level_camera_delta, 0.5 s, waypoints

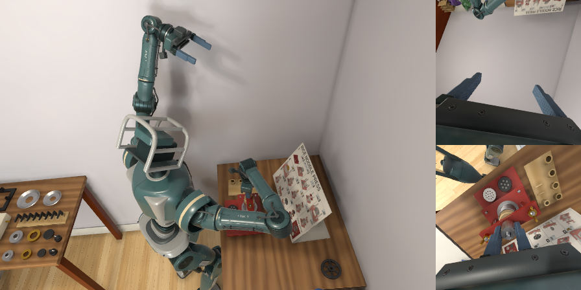R 27 1198 775, 0 100 0, 29 0 96, 27. L -118 543 955, 82 39 -42, 42 10 90, 110. Base. Camera 2212, -8 73 67, 99 10 0

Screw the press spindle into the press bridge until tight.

R500500499499628500473 L500500500 B500500500
